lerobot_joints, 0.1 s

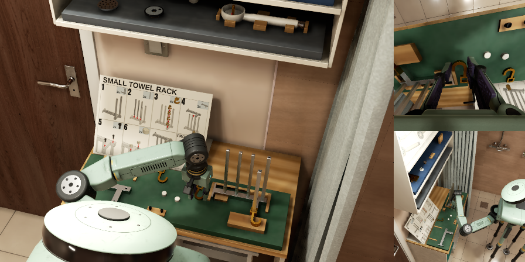R joints -53 99 71 118 79 98 124, 660 -56 96, 13 -3 -99, 18 98 0, 33. Torso joints 607. Base. Camera -354 -265 1375, 71 15 -69, 22 -97 1
{"j1.pos": -52.9, "j2.pos": 99.2, "j3.pos": 71.2, "j4.pos": 117.7, "j5.pos": 79.4, "j6.pos": 97.7, "j7.pos": 123.6, "grip.pos": 27, "t1.pos": 607.1, "forward.pos": 0.0, "left.pos": 0.0, "turn_left.pos": 0.0}

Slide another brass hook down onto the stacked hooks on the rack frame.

{"j1.pos": -48.2, "j2.pos": 107.2, "j3.pos": 68.4, "j4.pos": 113.8, "j5.pos": 72.2, "j6.pos": 97.6, "j7.pos": 116.8, "grip.pos": 0, "t1.pos": 606.7, "forward.pos": -0.1, "left.pos": 0.0, "turn_left.pos": 0.0}
